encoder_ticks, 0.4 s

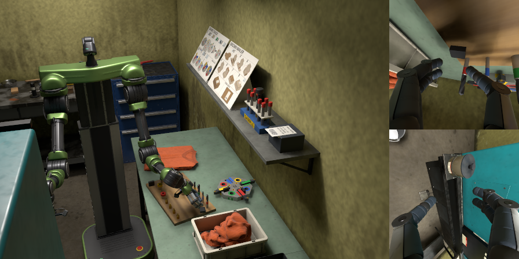R joints 10 42 73 0 -113 -5, 778 -343 228, 67 -7 -74, 74 -7 67, 70, tips 0 -44 146, 12 43 147, -12 43 147. L joints 7 16 85 -47 -110 -26, 586 422 76, 38 53 -76, -90 40 -18, 44, tips 0 31 145, 12 -30 146, -12 -30 147. Torso joints 657. Base. Camera 2133 -184 1386, -83 31 -46, 36 93 -1
2167,2530,2882,2046,761,1992,70,0,-44,146,12,43,147,-12,43,147,2124,2233,3016,1515,796,1754,44,0,31,145,12,-30,146,-12,-30,147,657,0,0,2048

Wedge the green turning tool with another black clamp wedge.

2168,2530,2884,2046,761,1991,70,0,-45,146,12,44,147,-12,44,147,2119,2277,2940,1482,769,1667,44,0,31,145,12,-30,146,-12,-30,146,657,0,0,2048
